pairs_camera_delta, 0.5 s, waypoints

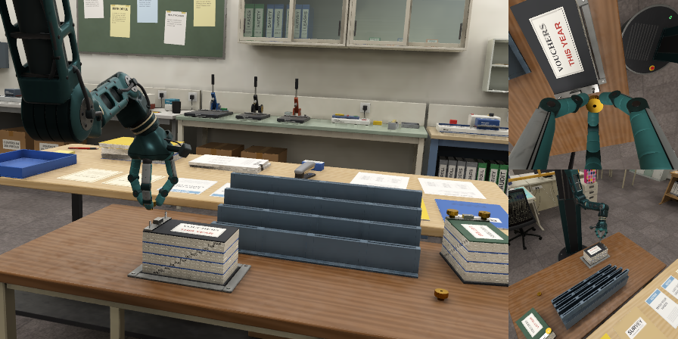R -224 66 1132, -5 98 19, -87 6 -49, 21, tips 0 -17 152, 17 10 152, -17 10 152. Base. Camera 461, 4 -98 -19

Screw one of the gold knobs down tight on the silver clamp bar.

position x=+1 y=+7 z=+2 grip=-15 thumb thumb_x=+0 thumb_y=+7 thumb_z=-3 index index_x=-10 index_y=-4 index_z=-5 middle middle_x=+11 middle_y=-6 middle_z=-6 | base forward=+0 left=+0 turn_left=+0.0
